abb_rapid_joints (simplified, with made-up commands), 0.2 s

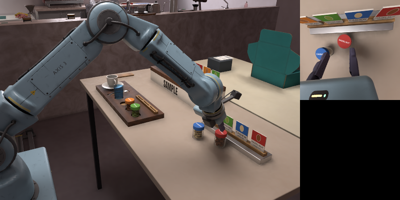R joints -4 46 -21 89 53 33 102, 726 -68 93, 51 11 -85, 21 -98 0, 54. Torso joints 527. Base. Camera 178 -633 542, 40 81 -42, 89 -45 0
MoveAbsJ [-4.1,46.2,-21.1,88.9,52.9,33.3,101.7], v10, fine, tool0;
g_MoveTo 54.0;
Set_torso [527.0];
Set_base [0.0,0.0,0.0];

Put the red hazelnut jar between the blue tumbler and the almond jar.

MoveAbsJ [-2.8,46.8,-20.9,87.5,52.6,34.5,101.0], v60, fine, tool0;
Set_base [0.0,0.2,0.0];
